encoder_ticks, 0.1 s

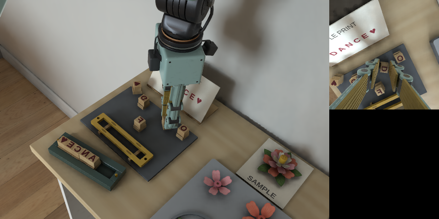R joints -17 47 99 0 35 53, 800 238 47, -1 0 -100, -59 -81 0, 29. Torso joints 159. Camera 343 -109 727, 51 41 -76, 68 -73 7
1852,2582,3171,2048,2443,2654,29,159

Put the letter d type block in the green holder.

1852,2582,3172,2048,2440,2654,11,159
